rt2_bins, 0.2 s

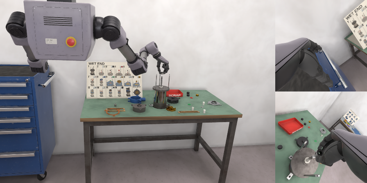R 555 -600 291, 0 0 -100, 26 -96 0, 19, tips 15 31 124, 22 65 125, 5 64 125, -12 43 55, -28 40 50. L 590 285 413, 0 0 -100, -100 0 0, 96, tips 15 12 123, 26 -105 124, 5 -106 125, -16 -106 122, -40 -102 103. Base. Camera -1109 -287 653, 95 -7 -30, -6 -100 4

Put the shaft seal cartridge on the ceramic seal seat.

0 128 128 117 128 128 128 245 128 128 128 128 128 128 128 128 128 128 128 128 128 128 128 128 128 128 128 128 128 0 128 128 128 128 128 128 128 128 128 128 128 128 128 128 128 128 128 128
